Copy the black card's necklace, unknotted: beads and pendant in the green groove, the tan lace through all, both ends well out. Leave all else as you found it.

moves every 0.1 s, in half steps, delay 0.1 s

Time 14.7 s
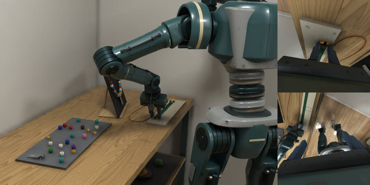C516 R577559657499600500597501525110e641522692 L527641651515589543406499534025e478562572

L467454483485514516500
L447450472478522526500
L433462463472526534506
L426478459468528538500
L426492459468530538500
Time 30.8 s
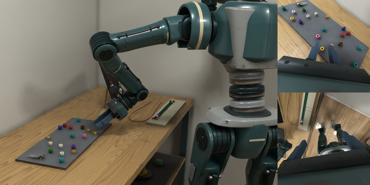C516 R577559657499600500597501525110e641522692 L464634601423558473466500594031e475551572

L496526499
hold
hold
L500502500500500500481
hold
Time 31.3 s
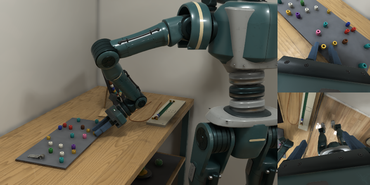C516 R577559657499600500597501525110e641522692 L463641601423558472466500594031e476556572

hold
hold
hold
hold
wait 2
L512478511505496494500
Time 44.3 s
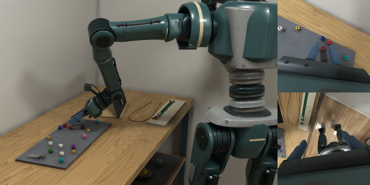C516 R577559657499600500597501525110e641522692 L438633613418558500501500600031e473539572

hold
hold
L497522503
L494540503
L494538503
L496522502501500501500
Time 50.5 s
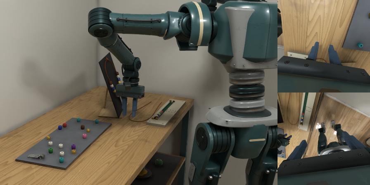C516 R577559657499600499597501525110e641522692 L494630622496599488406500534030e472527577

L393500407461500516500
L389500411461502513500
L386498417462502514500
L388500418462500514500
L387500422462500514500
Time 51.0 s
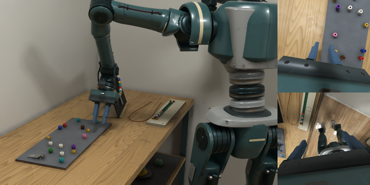C516 R577559657499600499597501525110e641522692 L465630598484588455406500534030e472520581

L382502427462502514500
L381504431465502514500
L387508434465502514500
L411512445471500511500
L440516461479500508500
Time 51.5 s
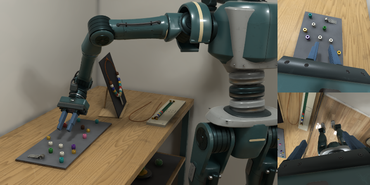C516 R577559657499600499597501525110e641522692 L434631579474566429406500535030e473541572

L468510484489502506500
L491506498
hold
hold
hold
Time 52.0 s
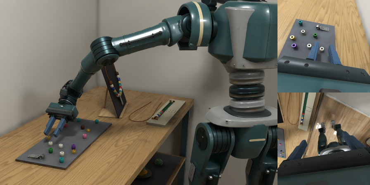C516 R577559657499600499597501525110e641522692 L426633573472557423406500534030e476553570

hold
L500522497
L500542494
L500542494
L498526496
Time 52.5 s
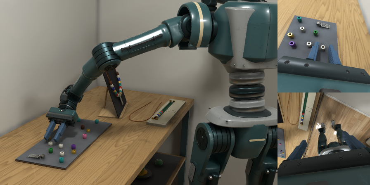C516 R577559657499600500597501525110e641522692 L426638572472557423406500534030e477558570

L500512497
hold
hold
L501500501500500500482
L500502500
hold
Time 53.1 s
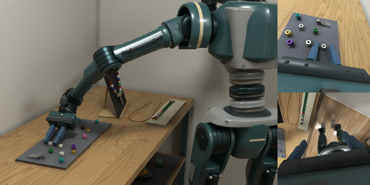C516 R577559657499600500597501525110e641522692 L426641572472557423406500534026e478561570

hold
hold
hold
L514478508504500498500
L530454517511500497500
L552446535518500495500
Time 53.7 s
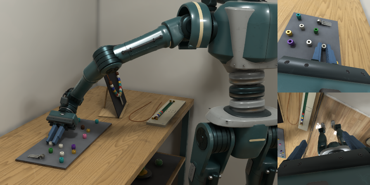C516 R577559657499600499597501525110e641522692 L427640573472558424406500534014e478559569

L577458552525500491500e465350549
L597474563531498487500e477358569
L607486564532496486500e492390558
L612496568535498486500
L612500573535498486500
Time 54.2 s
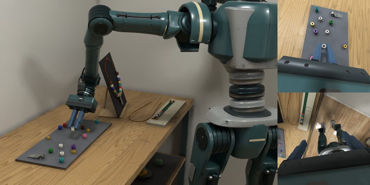C516 R577559657499600499597501525110e641522692 L448630586477576439406499535014e472526579

L608500578535498486500
L606500579536498484500
L605500584538498486500
L604500588538498486500
L603500592538500486500
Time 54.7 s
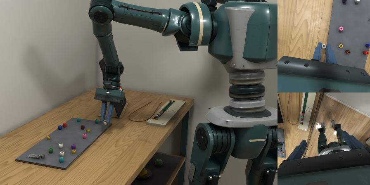C516 R577559657499600500597501525110e641522692 L476630606488594467406500534014e472519581

L599500594538500486500
L594500595538500486500
L590500600536500487500
L588500603536500487500
L586500604538500486500
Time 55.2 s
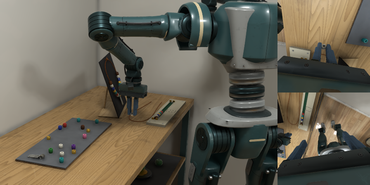C516 R577559657499600500597501525110e641522692 L503630631500600500406500534014e472537574

L585500606538500486500
L584502607535500486500
L579504606535500486500
L575508602535500489500
L563514582528500490500
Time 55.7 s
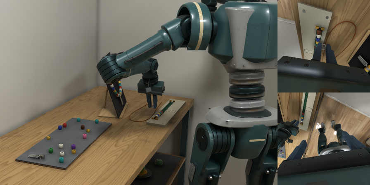C516 R577559657499600500597501525110e641522692 L525631659512594533406500534014e483573575

L543520556520500494500
L522516532511500497500
hold
L500502500501500499500
hold
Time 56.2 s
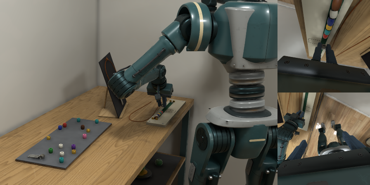C516 R577559657499600500597501525110e641522692 L535634673517587547406500534014e491585580

hold
L500514500
L500528500
L501532499
L500524500500500500510
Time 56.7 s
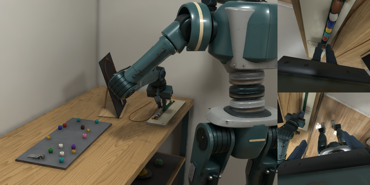C516 R577559657499600499597501525110e641522692 L535637673517587547406500534014e492586580

L500514500
hold
hold
hold
hold
L483476492498508509500
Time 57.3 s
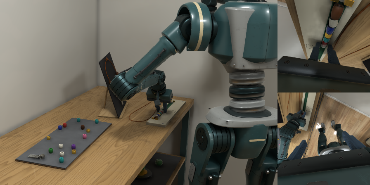C516 R577559657499600500597501525110e641522692 L535640673517587547406500534024e493587579

L462452482494516519500
L441450470490526529500
L426464456485534537506
L420480445483538542500
L424494438485538543500
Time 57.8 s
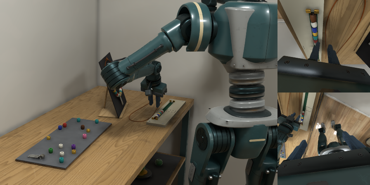C516 R577559657499600500597501525110e641522692 L523631667507592538415485551026e483575580

L427500432485538543500
L426500429485538543500
L429502424483538542500
L429500421486538542500
L429500421486538542500
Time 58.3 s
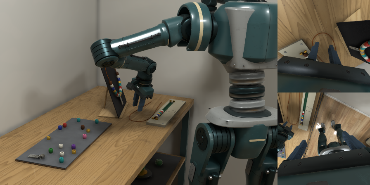C516 R577559657499600499597501525110e641522692 L503630648480594527449467579030e475554575

L430500422485538543500
L428500428483536542500
L422500437483536542500
L417502451485538543500
L411502467485538543500
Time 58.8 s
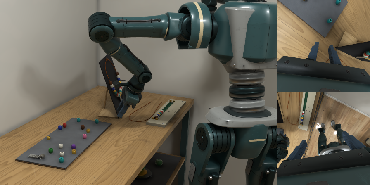C516 R577559657499600499597501525110e641522692 L484630629454585525493468595030e472533574

L403500487485538543500
L394500506485538543500
L386506529486536542500
L390512545487534537500
L413512545490526529500
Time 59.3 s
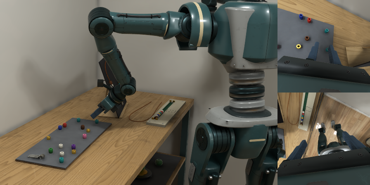C516 R577559657499600500597501525110e641522692 L457631627434566535536488592030e472531575

L441510535492518520500
L470506521
L490502507500502503500
hold
L501500499
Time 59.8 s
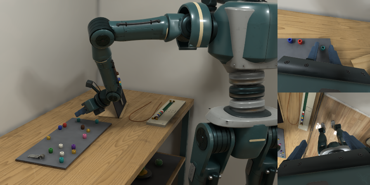C516 R577559657499600500597501525110e641522692 L443633635429557541550500586030e473538573

L500504500
L497522503
L495540506
L496538504
L497524503
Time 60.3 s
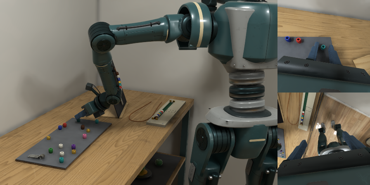C516 R577559657499600499597501525110e641522692 L442637635429557541550500587030e473544572

L499512501
L500504500
hold
L501502499500500500482
hold
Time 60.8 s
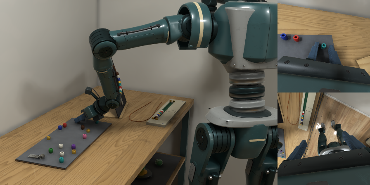C516 R577559657499600500597501525110e641522692 L441640636429557541550500587030e474547571

L500502500
hold
hold
hold
L518480495501494493500
L542458493504486484500
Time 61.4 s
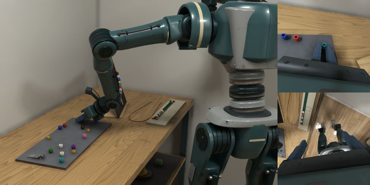C516 R577559657499600500597501525110e641522692 L442640636429557541550500587014e474547571

L573448489510474474500
L598458485513466466500
L608476486514462461500
L609490489515462460500
L607498496514462458500
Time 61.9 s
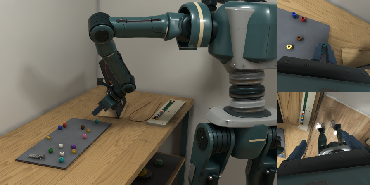C516 R577559657499600499597501525110e641522692 L462631632437571531526482595014e472534574

L605500501514462458500
L604500511514460458500
L600500519514460458500
L596500529515462460500
L589500536515462460500
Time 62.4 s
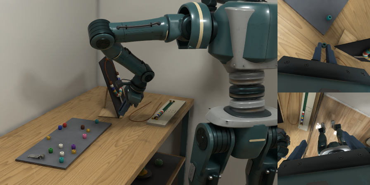C516 R577559657499600500597501525110e641522692 L490630633458588523481467592014e473541573

L584500548515462460500
L581500556514462458500
L579500565514462458500e529590507
L577500573515462460500
L571500579515462460500
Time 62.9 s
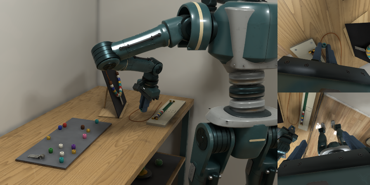C516 R577559657499600500597501525110e641522692 L513630646485596525438471573014e477561574

L567502587515462460500
L566506591515462460500
L563510591514464461500
L548514575513472468500
L533518552509480478500
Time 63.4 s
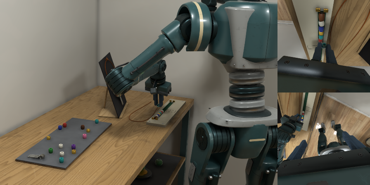C516 R577559657499600500597501525110e641522692 L531632669510592538410492543014e490584583

L517514526505490488500
L506504508
hold
hold
hold
hold
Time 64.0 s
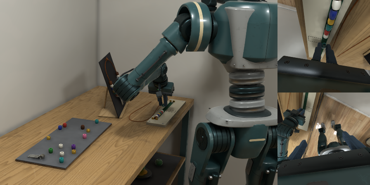C516 R577559657499600500597501525110e641522692 L536634677516589543406500535014e495590585

L500516500
L500530503500498500500
L501532501
L500524500500500500511
L500514500
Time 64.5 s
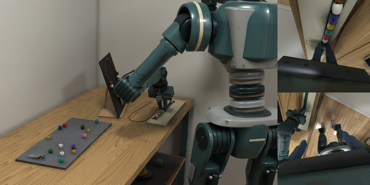C516 R577559657499600499597501525110e641522692 L536639677516589543406500534015e497591585

hold
hold
hold
hold
L491478486496502504500
L479456467488506510500
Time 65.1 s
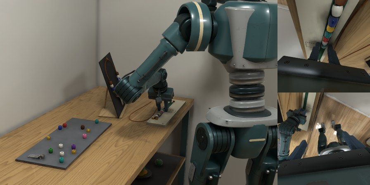C516 R577559657499600500597501525110e641522692 L536641677516589543406500534025e497591584

L459450441478512518500
L443460415468516525506
L429478399464518530500
L424492394462520533500
L418500394457522534500
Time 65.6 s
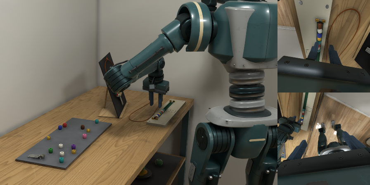C516 R577559657499600499597501525110e641522692 L524631659502598522411492545031e486579582

L414502399457522534500
L407502406459520536500
L403500410460520534500
L398500416459520533500
L394500424457520534500
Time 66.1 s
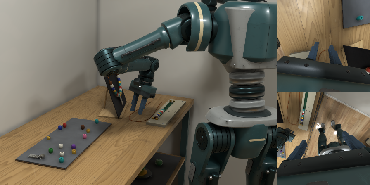C516 R577559657499600499597501525110e641522692 L501630633472595488425486565031e478563577

L391502429459520536500
L387502434460522534500
L386504438462522533500
L390506445463520531500
L415508460471514525500
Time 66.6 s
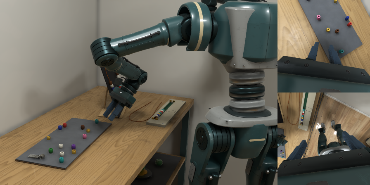C516 R577559657499600499597501525110e641522692 L471631615441572464443494582031e475555575

L442510474481510518500
L471508487490506507500
L491504498
hold
hold
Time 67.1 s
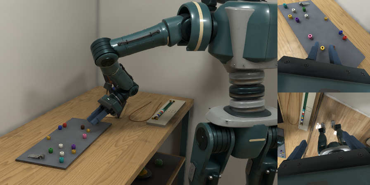C516 R577559657499600500597501525110e641522692 L457633608429557459450500587031e475556575

hold
hold
L501502501
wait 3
L494522495
L487542491
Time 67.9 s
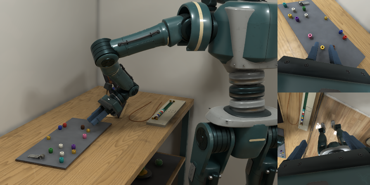C516 R577559657499600500597501525110e641522692 L458633608429558459450500587031e475556575

L488540492499500501500
L493526496
hold
hold
hold
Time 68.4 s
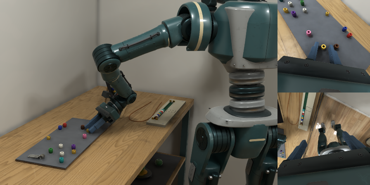C516 R577559657499600500597501525110e641522692 L455641607429557459450500587031e477561575

L500500500500500500481
hold
hold
hold
L500502500
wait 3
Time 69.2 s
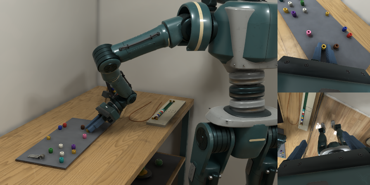C516 R577559657499600500597501525110e641522692 L455641607429557459450500587015e477561575

L517478508507498495500
L538456518512494490500
L565448533522488482500
L592458547532484475500
L610476558537482469500
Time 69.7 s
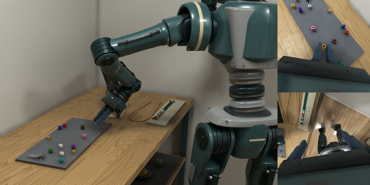C516 R577559657499600499597501525110e641522692 L466632612437568463445495583015e475555575

L617492565538480467500
L616500572540478466500
L615502579542478463500
L609502582542480463500
L604500588541480464500
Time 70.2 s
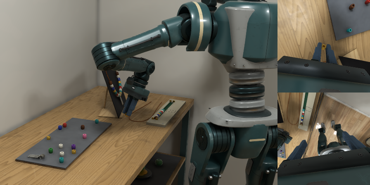C516 R577559657499600500597501525110e641522692 L496630631468593485428486568015e476559577

L597500595541480464500
L595500601541480464500
L589502604541480464500
L584502610543478466500
L579504611543478466500
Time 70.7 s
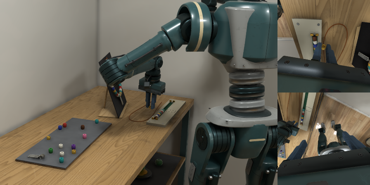C516 R577559657499600500597501525110e641522692 L522630657500598519413490548015e483574581

L572510608541482467500
L556516587532486475500
L536520558521490484500
L518516528511494491500
L506508508
